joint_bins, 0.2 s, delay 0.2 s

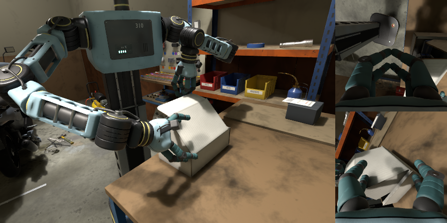R joints 56 39 -77 78 -47 52 -127, 500 -21 979, -5 90 -44, 65 -30 -69, 98, tips 19 -58 131, 19 57 131, -19 58 131, -19 -62 130. L joints 50 51 -59 138 -96 103 94, 277 132 1032, -19 -9 -98, 96 21 -21, 0, tips 18 7 130, 19 -6 130, -19 -9 131, -19 4 130. Torso joints 795. Base. Camera 867 -291 1257, -79 47 -39, 53 85 -6

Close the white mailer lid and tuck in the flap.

126 121 129 121 131 131 126 225 128 128 128 128 128 128 128 128 128 128 129 128 154 91 102 98 127 119 142 0 128 128 128 128 128 128 128 128 128 128 128 128 128 128 128 128
